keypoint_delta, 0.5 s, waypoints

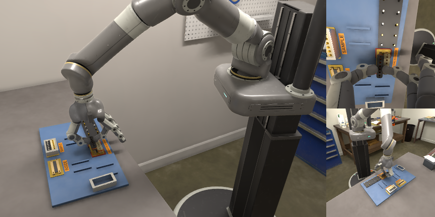R -225 639 844, 6 100 3, 91 -7 41, 10, tips 0 -19 158, 30 101 173, 0 14 160, -30 100 174. Base. Camera 1566, 2 51 86, 100 -4 0

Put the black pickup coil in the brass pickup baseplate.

R502508501509500503490502495t500504498i500500500m500494497r500500500 B500500500
